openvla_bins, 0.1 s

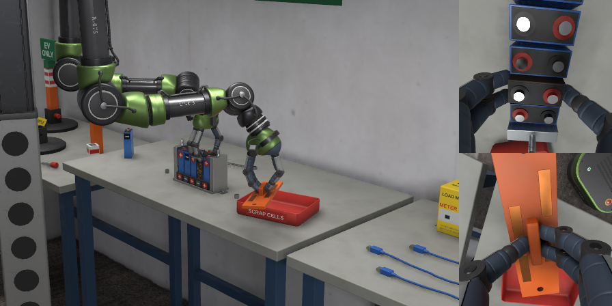R 86 84 1779, 0 96 27, -95 -8 29, 6, tips 0 -13 145, 12 11 147, -12 11 147. L -74 5 2173, 0 96 27, 74 -18 65, 50, tips 0 34 145, 12 -33 146, -12 -33 146. Base. Camera 708, 0 -96 -27

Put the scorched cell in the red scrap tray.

128 128 128 128 128 128 0 128 128 128 128 128 128 128 128 128 128 117 124 128 128 128 72 128 128 128 128 128 128 128 128 128 128 128 128
